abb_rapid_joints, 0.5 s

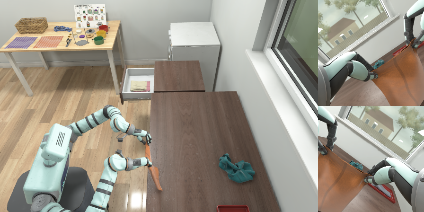R joints 118 60 -63 99 85 -85 99, 647 -69 1120, 39 25 -89, 92 -1 40, 0, tips 14 34 105, 20 44 106, 3 41 105. L joints 109 54 -49 98 82 -94 96, 649 64 1119, 38 -26 -89, -92 1 -40, 0, tips 11 -30 105, 14 -41 105, 4 -41 106. Torso joints 121. Base. Camera 706 -715 2169, 1 72 -70, 100 -5 -3
T_ROB_R: MoveAbsJ [118.0,59.5,-62.9,98.6,84.5,-85.0,98.5], vmax, fine, tool0;
T_ROB_R: g_MoveTo 0.0;
T_ROB_R: Set_thumb [13.8,33.9,105.4];
T_ROB_R: Set_index [19.8,43.9,106.0];
T_ROB_R: Set_middle [3.3,41.5,105.5];
T_ROB_L: MoveAbsJ [108.8,53.9,-48.6,97.6,82.5,-94.0,95.7], vmax, fine, tool0;
T_ROB_L: g_MoveTo 0.0;
T_ROB_L: Set_thumb [11.2,-29.6,105.4];
T_ROB_L: Set_index [14.3,-41.3,104.9];
T_ROB_L: Set_middle [3.8,-41.4,105.9];
Set_torso [120.8];
Set_base [0.0,0.0,0.0];

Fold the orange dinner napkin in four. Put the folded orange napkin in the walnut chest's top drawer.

T_ROB_R: MoveAbsJ [122.0,56.6,-61.8,89.4,92.2,-87.5,92.4], vmax, fine, tool0;
T_ROB_R: Set_thumb [13.9,51.1,98.6];
T_ROB_R: Set_index [16.8,31.8,101.0];
T_ROB_R: Set_middle [3.8,36.1,102.8];
T_ROB_L: MoveAbsJ [113.8,52.1,-48.1,89.3,89.3,-97.4,92.2], vmax, fine, tool0;
T_ROB_L: g_MoveTo 0.5;
T_ROB_L: Set_thumb [13.8,-47.3,99.4];
T_ROB_L: Set_index [16.2,-31.1,100.7];
T_ROB_L: Set_middle [3.9,-36.4,102.7];
Set_base [0.0,-0.2,0.0];
